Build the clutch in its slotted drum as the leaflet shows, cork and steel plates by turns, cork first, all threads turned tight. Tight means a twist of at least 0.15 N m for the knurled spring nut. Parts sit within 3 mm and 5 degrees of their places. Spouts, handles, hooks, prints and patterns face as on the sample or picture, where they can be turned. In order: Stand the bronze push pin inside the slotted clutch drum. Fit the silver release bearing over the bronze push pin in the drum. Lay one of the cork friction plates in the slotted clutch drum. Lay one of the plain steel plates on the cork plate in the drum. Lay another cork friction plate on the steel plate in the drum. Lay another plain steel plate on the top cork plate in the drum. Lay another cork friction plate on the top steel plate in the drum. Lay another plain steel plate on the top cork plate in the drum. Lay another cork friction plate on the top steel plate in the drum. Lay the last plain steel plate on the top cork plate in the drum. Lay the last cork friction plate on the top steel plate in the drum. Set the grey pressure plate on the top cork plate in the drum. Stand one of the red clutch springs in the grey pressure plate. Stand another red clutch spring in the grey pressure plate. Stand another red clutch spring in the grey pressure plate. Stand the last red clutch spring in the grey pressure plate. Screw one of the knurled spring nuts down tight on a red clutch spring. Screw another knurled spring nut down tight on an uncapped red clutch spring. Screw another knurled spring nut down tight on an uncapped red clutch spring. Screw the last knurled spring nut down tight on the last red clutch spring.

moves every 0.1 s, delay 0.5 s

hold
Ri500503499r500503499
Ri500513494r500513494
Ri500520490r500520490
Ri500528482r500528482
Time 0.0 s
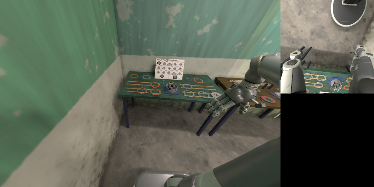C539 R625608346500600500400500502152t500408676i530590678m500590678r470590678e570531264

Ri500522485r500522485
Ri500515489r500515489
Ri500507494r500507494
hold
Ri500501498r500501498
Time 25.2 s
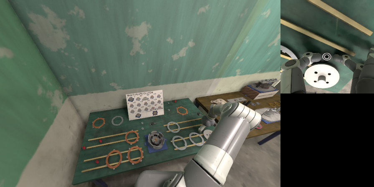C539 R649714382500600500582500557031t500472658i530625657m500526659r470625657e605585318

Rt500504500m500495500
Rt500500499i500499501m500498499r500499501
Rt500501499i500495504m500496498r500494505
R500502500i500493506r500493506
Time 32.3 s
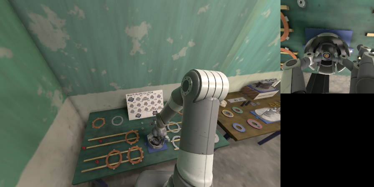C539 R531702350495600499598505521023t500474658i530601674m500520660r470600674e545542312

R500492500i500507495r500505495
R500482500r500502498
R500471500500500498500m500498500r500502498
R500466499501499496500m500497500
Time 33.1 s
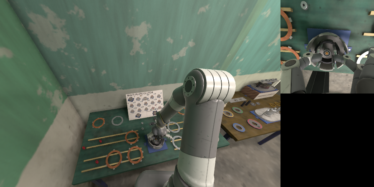C539 R531696350495600499598505521034t500472657i530625657m500529660r470623658e545540308

hold
R500500500
Rt500500501
Rt500493508m500507507
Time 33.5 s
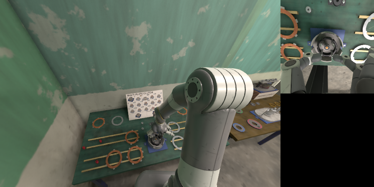C539 R531685350500600500598500521031t500472657i530624657m500526660r470624657e541534297

Rt500475519m500527518
Rt500451520m500550519
Rt500449512m500555510
Rt500461503
Rt500478497m500519497
Rt500488497
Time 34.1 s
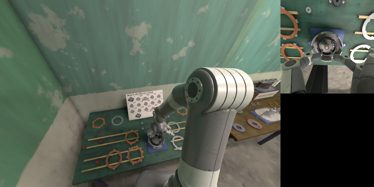C539 R531685350500600500598500521046t500465666i530624657m500534668r470624657e541533297

hold
Rt500501499m500496500
R495498497500496500500t500504499m500495500
R490497494500492500500m500495500
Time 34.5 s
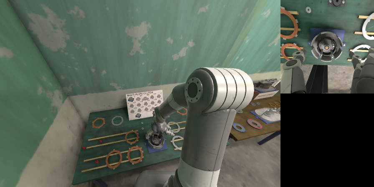C539 R531685350500600500598500521148t500415679i530624657m500587679r470624657e541533297

R484495490500488500500t500501500m500499500
R479494488500484500500t500508502i500498502m500487503r500498502
R476493486500482500500t500502500i500500499m500499500r500501500
R475493486500482500500t500509502i500498501m500486503r500497502
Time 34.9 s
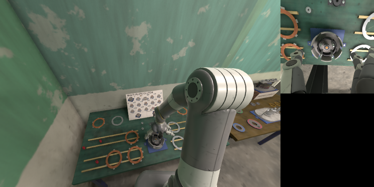C539 R531685350500600500598500522152t500410677i530624657m500588678r470624657e541533296

R475493486500481500500t500498499i500501499m500505498r500501499
R475494485500481500500i500505496
R476498486500482501500i500505496r500503497
R475505486500482501500i500503497r500505496e498501503
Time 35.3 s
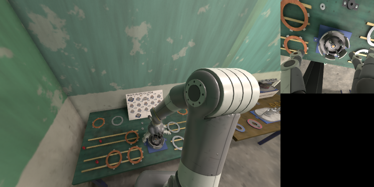C539 R523683345501600500591499542141t500415677i530624658m500580680r470624658e539532293

R475514486500481500500
R476521486500481500500i500501499
R475524486500481500500i500504497
R475524485500482500500
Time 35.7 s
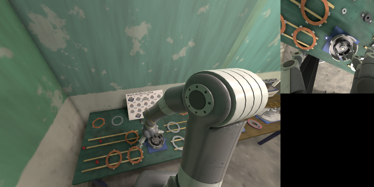C539 R512680339501600501575499566142t500416677i530623659m500581679r470621660e536530287

R477523486500483500500i500502498
R479521487500483500500
R482518489500486501500
R485514492500490501500
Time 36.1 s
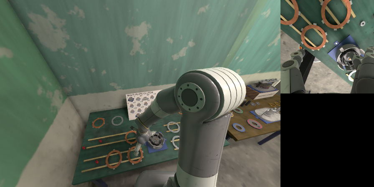C539 R501687332501600502553498585145t500415676i530622660m500583678r470623658e533532292

R490509495501493500500
R495505497501496500500
R498502498500498500500
hold
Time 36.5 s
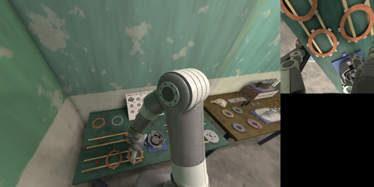C539 R491697326501600501529498596145t500414676i530625657m500583678r470623658e524537301

hold
hold
hold
hold
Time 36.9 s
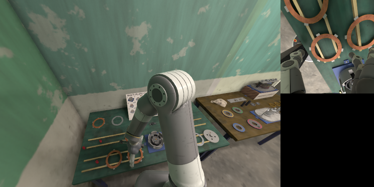C539 R488701324501600502520498598145t500414676i530625657m500583678r470623658e518539304

hold
R500508500
R499516500
R499518500
R500515500
R501511499
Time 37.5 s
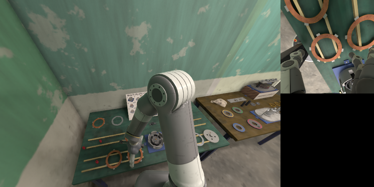C539 R487701324501600502520498598145t500414676i530625657m500583678r470623658e518540304

R500507499
R500503500
hold
hold
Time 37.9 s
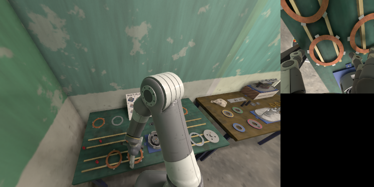C539 R487707324501600501520498598145t500414676i530625657m500583678r470623658e513543308

R500500500t500509500m500492500r500501499
Rt500504501m500496501
Rt500510502i500495504m500486503r500499501
Rt500517503i500493506m500475503r500496504
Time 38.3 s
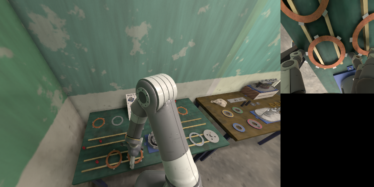C539 R487710324500600502520498598145t500414676i530625657m500583678r470623658e509545309

Rt500523503i500493506m500467502r500492506
Rt500522503i500492506r500491507
Rt500523503i500492506m500469501r500492506
Ri500492506r500492505
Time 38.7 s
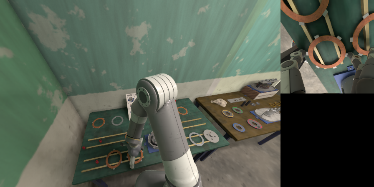C539 R487709324500600501520499598137t500417676i530625657m500578679r470623659e510545310

R501498501i500492505r500492505
R501494501i500492505r500492505
R504486502i500492505m500468501r500492505
R509478505500501500500t500521502i500492505r500493504
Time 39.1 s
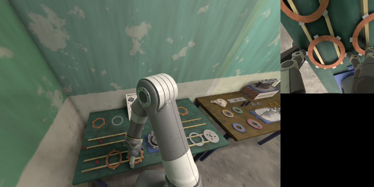C539 R487709324500600501520499598130t500420677i530616664m500573680r470615665e510545310

R517471510
R526467516500502500500e538480477
R532466519500503500500r500498501e534481472
R534469519e531485474
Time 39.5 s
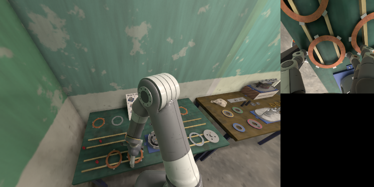C539 R488708324501600502520498598130t500421677i530606671m500574679r470605671e511544309

R537476521499502500500e527490481
R541484525499503500500
R542491526499503500500
R541497525500503500500
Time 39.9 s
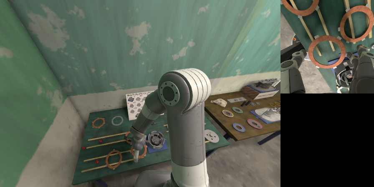C539 R496694330500600502522498597129t500422676i530600675m500575679r470600675e525537302

R537502521500503500500
R530504517500502499500
R522504513500502499500
R513503508
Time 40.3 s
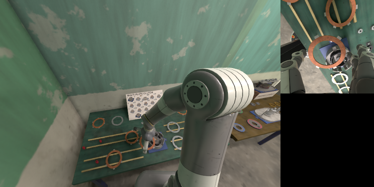C539 R513685340500600501526499597129t500422676i530599675m500575679r470599675e537532293

R507501504
R503500502
hold
hold
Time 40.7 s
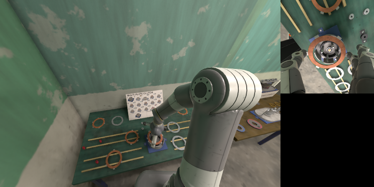C539 R528686348500600501530499596129t500422676i530599675m500575679r470599675e544533296

hold
hold
hold
hold
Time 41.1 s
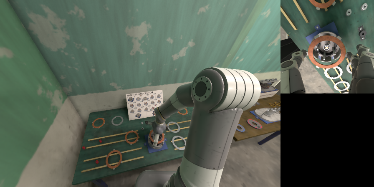C539 R531686350500600501530499595129t500422676i530599675m500575679r470599675e546534298

R500509499
R500517498501500500500
R500520499
R500518499
R500515499
R500513500
R500512500
